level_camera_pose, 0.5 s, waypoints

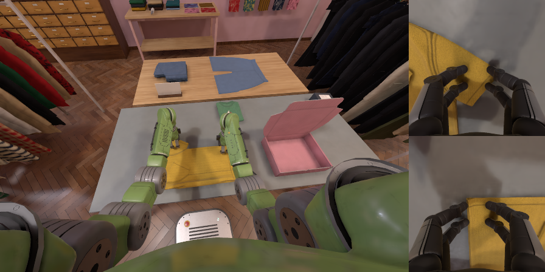R 119 750 417, 0 100 0, 13 0 -99, 31, tips 18 -24 147, 18 23 146, -18 24 146, -18 -23 146. L -185 750 453, 0 100 0, -13 0 99, 34, tips 19 25 147, 18 -25 146, -18 -25 146, -18 24 146. Base. Camera 766, 0 83 56, 100 0 0
R530688354500600500513500401031t500500500i500500500m500500500r500500500 L454688363500600500487500599034t500500500i500500500m500500500r500500500 B500500500

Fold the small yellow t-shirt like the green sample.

R530688355500600500513500401021t500507500i500496500m500496500r500504500 L454688363500600500487500599023t500494500i500506500m500506500r500494500
